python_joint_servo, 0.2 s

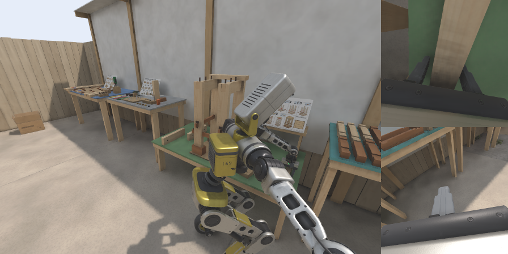R joints -13 79 46 42 -60 72 -69, 386 -740 406, 92 12 -37, 13 -99 2, 0. L joints 72 27 -104 55 -91 63 75, 542 224 48, 0 0 -100, -70 71 0, 59. Torso joints 169. Base. Camera -301 -694 870, 9 92 -38, 99 -11 -1
right.servo_j([-0.235, 1.384, 0.805, 0.736, -1.046, 1.251, -1.196])
right.gripper.move(0.000)
left.servo_j([1.265, 0.467, -1.812, 0.964, -1.585, 1.104, 1.309])
left.gripper.move(0.059)
torso.move(0.169)
base.move(0.000, 0.000, 0.000)

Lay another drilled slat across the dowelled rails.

left.gripper.move(0.019)
